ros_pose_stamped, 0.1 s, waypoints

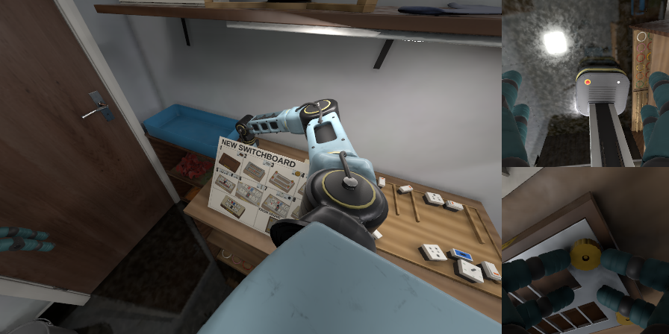R 445 -546 41, -4 -8 -100, 94 -34 -1, 21, tips 18 -19 109, 19 19 109, -19 18 108, -19 -18 108. L 523 142 271, 0 0 -100, 0 -100 0, 112, tips 19 66 131, 19 -66 131, -19 -66 131, -19 66 131. Base. Head -54 46. Camera 101 -67 624, 40 -57 -72, -81 -58 0
right_pose: {position: {x: 0.4445, y: -0.5465, z: 0.0410}, orientation: {x: 0.819, y: 0.572, z: -0.038, w: 0.023}}
right_gripper: {position: 0.0215}
right_thumb: {thumb_x: 0.0185, thumb_y: -0.0185, thumb_z: 0.1087}
right_index: {index_x: 0.0186, index_y: 0.0191, index_z: 0.1087}
right_middle: {middle_x: -0.0186, middle_y: 0.0177, middle_z: 0.1081}
right_ring: {ring_x: -0.0186, ring_y: -0.0176, ring_z: 0.1079}
left_pose: {position: {x: 0.5227, y: 0.1417, z: 0.2710}, orientation: {x: -1.000, y: 0.000, z: 0.001, w: 0.001}}
left_gripper: {position: 0.1117}
left_thumb: {thumb_x: 0.0186, thumb_y: 0.0661, thumb_z: 0.1310}
left_index: {index_x: 0.0186, index_y: -0.0661, index_z: 0.1310}
left_middle: {middle_x: -0.0186, middle_y: -0.0661, middle_z: 0.1310}
left_ring: {ring_x: -0.0186, ring_y: 0.0661, ring_z: 0.1310}
base: {forward: 0.0000, left: 0.0000, turn_left: 0.000}
head: {pan: -0.949, tilt: 0.799}

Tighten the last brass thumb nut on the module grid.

right_pose: {position: {x: 0.4406, y: -0.5432, z: 0.0411}, orientation: {x: 0.885, y: 0.463, z: -0.041, w: 0.019}}
right_gripper: {position: 0.0045}
right_thumb: {thumb_x: 0.0185, thumb_y: -0.0139, thumb_z: 0.1054}
right_index: {index_x: 0.0186, index_y: 0.0115, index_z: 0.1035}
right_middle: {middle_x: -0.0186, middle_y: 0.0114, middle_z: 0.1042}
right_ring: {ring_x: -0.0186, ring_y: -0.0110, ring_z: 0.1040}
left_pose: {position: {x: 0.5229, y: 0.1412, z: 0.2717}, orientation: {x: -1.000, y: 0.000, z: 0.000, w: 0.000}}
base: {forward: -0.0005, left: 0.0000, turn_left: 0.000}
head: {pan: -0.946, tilt: 0.799}
